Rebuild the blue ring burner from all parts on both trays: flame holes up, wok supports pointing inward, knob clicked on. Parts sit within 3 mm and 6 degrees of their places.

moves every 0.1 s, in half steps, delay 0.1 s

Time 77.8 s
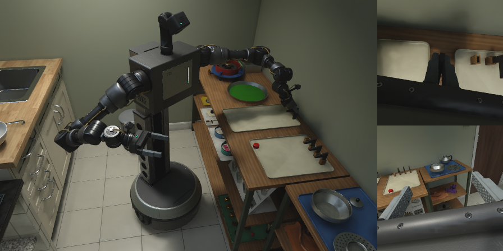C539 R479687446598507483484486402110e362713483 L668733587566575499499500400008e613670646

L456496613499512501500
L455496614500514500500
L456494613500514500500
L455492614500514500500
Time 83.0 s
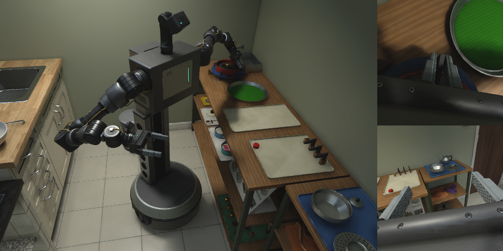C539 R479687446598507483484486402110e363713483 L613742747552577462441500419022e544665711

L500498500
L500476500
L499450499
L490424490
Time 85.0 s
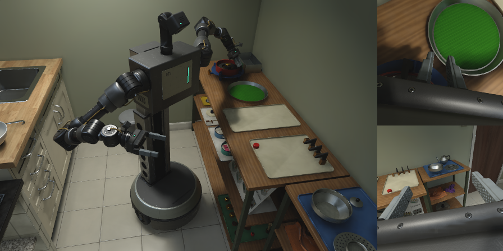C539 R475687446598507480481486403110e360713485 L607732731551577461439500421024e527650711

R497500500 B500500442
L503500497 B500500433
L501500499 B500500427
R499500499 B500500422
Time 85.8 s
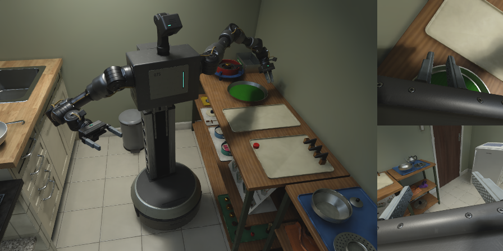C539 R420687453583507444445486418110e331713532 L653732663532577444413500451024e571650679

B500500438
L500500503 B500500449
B500500461
R503500500 L500500503 B500500475
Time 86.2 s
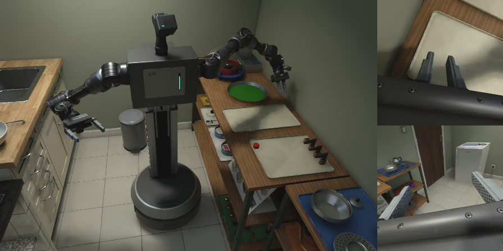C539 R398687462572507431432486428110e324713557 L664732631522577440406500466024e586650658

L499500504 B500500488
R503500500
R501500499 L499498504
hold
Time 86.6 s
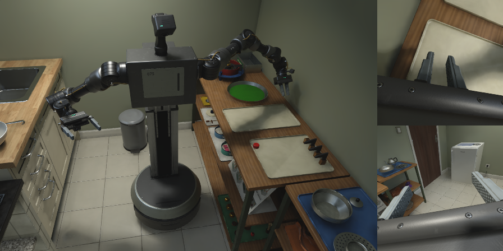C539 R395687464570507428430486430110e323713563 L665732624520577439405500469024e589650652

hold
hold
L506500467500490500506
L512502435500478500500
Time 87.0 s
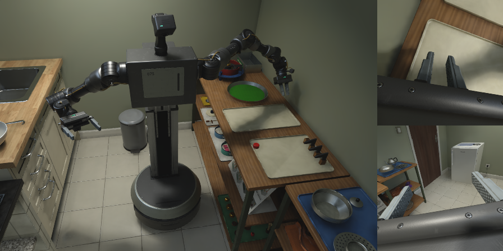C539 R395687464570507429430486430110e323713563 L665732625520577439405500469024e589650652

L517504401500468500500
L521502388500462500500
L522502381499460499500
L524504382499458499500
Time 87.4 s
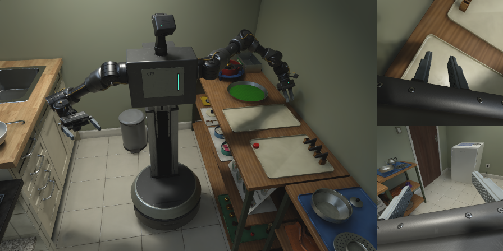C539 R395687464570507429430486430110e323713563 L669733605533577445414500449030e587651654

L522504383500458500500e533524476
L522504383500460500500e546526463
L522504381501460499500e558524450
L522504381501458499500
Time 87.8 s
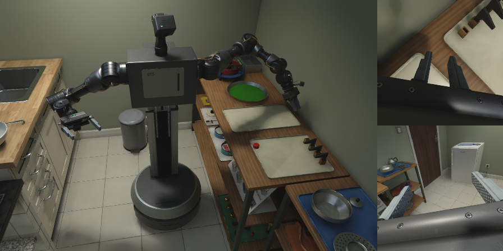C539 R395687464570507429430486430110e323713562 L673734582547576456431500427030e593656650

L521502382500458497500
L521506385499458499500
L521504385500458500500e582518385
L521504385500458500500
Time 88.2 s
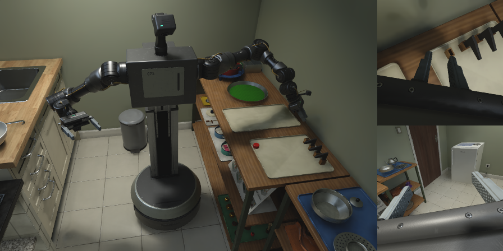C539 R395687464570507429430486430110e323713563 L678734556559576473458500409030e612659628

L521504382500458500500
L520504383500460500500
L520504383501460499500
L518504385501458499500
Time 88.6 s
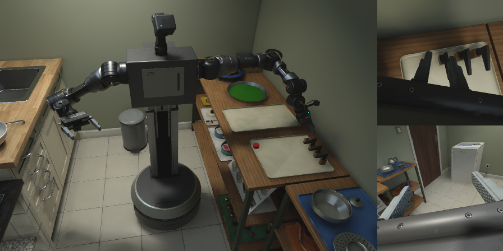C539 R395687464570507429430486430110e323713563 L682735536564576487480500402030e622662607

L517504384500458500500
L515504388500458500500
L512502403500464500500
L509502426501472499500
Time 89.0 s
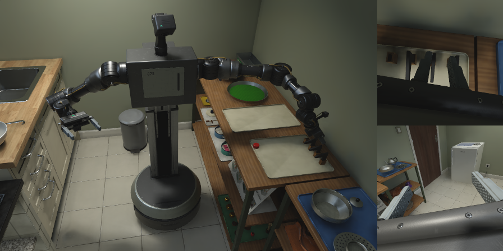C539 R395687464570507428430486430110e323713563 L685736514565576505508500400030e626667572

L506500462501484499500
L502500486
hold
hold
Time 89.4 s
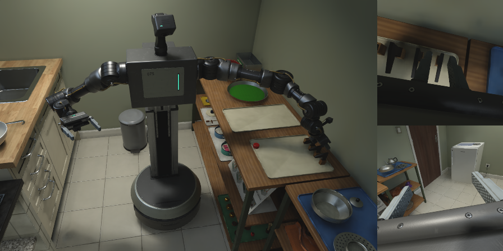C539 R395687464570507429430486430110e323713563 L686736506565575512518501402030e623669553

hold
L507526493499502501500
L514552485e495516482
L518566490499502501500e492524479
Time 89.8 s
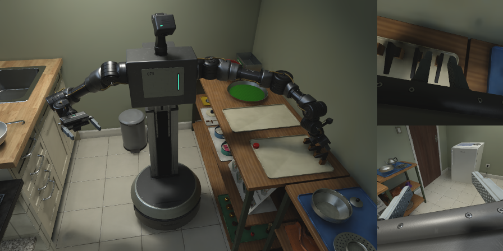C539 R395687464570507429430486430110e323713563 L687739505564576511517500401030e623669553

L517560494e492524482
L517554502e494524489
L513544501e494520489
L509526503
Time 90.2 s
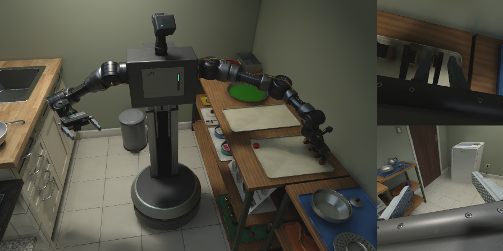C539 R395687464570507429430486430110e323713563 L690751504564576511517500401030e621674549

hold
hold
L499500499500502500470
hold
